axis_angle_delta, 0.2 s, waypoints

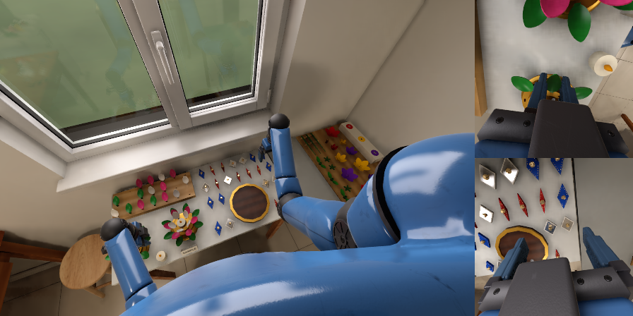R 523 -341 964, 0 0 -100, 0 -100 0, 94. L 369 302 839, 1 -6 -100, -100 -8 -1, 24. Base. Camera 97 -23 1705, 52 -18 -83, -33 -94 0

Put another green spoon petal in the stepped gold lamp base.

left position: 0.0 0.0 -0.9; rotation: 0.42 -0.90 0.10 0.1; gripper: 2.3
base: 0.0 0.0 0.0
